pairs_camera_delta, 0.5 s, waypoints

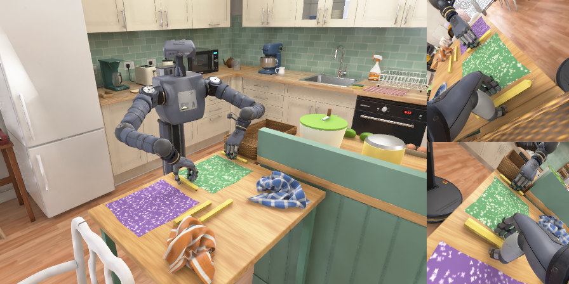R -131 168 1279, 1 92 40, 74 -28 62, 38, tips 15 20 124, 21 73 125, 4 73 125, -13 74 122, -28 76 109. L 103 65 1494, 9 88 46, 70 -38 61, 38, tips 15 -20 124, 21 -73 126, 4 -74 125, -13 -74 122, -28 -75 110. Base. Camera 679, -2 -92 -40

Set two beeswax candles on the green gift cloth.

R: position x=+0 y=+9 z=+4 rotation rx=-0.2 ry=+0.4 rz=-0.1 grip=+1 thumb thumb_x=+0 thumb_y=+0 thumb_z=+0 index index_x=+0 index_y=+0 index_z=+0 middle middle_x=+0 middle_y=+0 middle_z=+0 ring ring_x=+0 ring_y=+0 ring_z=+0 little little_x=+0 little_y=+0 little_z=+0 | L: position x=+0 y=+0 z=+0 grip=+1 thumb thumb_x=+0 thumb_y=+0 thumb_z=+0 index index_x=+0 index_y=+0 index_z=+0 middle middle_x=+0 middle_y=+0 middle_z=+0 ring ring_x=+0 ring_y=+0 ring_z=+0 little little_x=+0 little_y=+1 little_z=+0
